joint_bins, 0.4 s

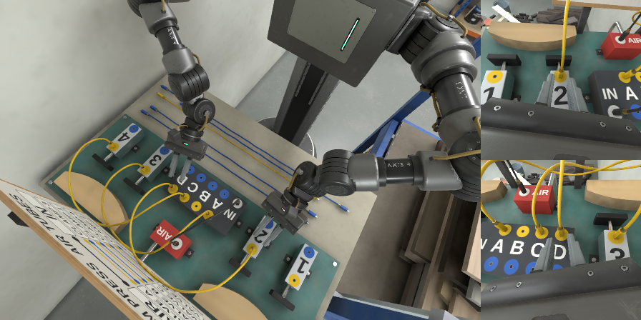R joints 98 20 -123 98 -31 -42 -43, 687 -111 94, 76 18 -62, 29 -95 9, 24. L joints 99 30 -123 103 -33 -45 -42, 682 197 103, 79 -7 -61, -16 -98 -9, 24. Torso joints 741. Base. Camera 809 159 768, -37 -20 -91, -59 80 7

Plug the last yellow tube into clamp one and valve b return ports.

150 125 124 137 91 171 113 55 155 126 127 138 87 176 117 55 127 128 128 128
